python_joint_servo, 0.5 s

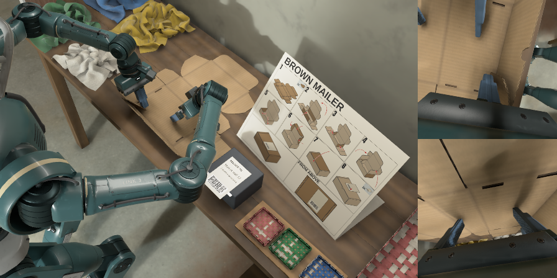R joints 76 31 -84 68 -70 63 -61, 570 -82 19, 2 58 -81, -100 1 -1, 109. L joints 82 25 -89 92 88 -74 -27, 474 19 34, 1 -26 -96, -100 5 -2, 0. Torso joints 311. Base. Camera 8 -779 1094, 40 43 -81, 73 -68 0
right.servo_j([1.327, 0.534, -1.471, 1.193, -1.229, 1.107, -1.061])
right.gripper.move(0.109)
left.servo_j([1.429, 0.435, -1.545, 1.598, 1.543, -1.293, -0.475])
left.gripper.move(0.000)
torso.move(0.311)
base.move(0.000, 0.000, 0.000)

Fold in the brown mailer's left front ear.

right.servo_j([1.308, 0.538, -1.491, 1.218, -1.265, 1.065, -1.057])
right.gripper.move(0.110)
left.servo_j([1.528, 0.400, -1.523, 1.486, 1.618, -1.439, -0.198])
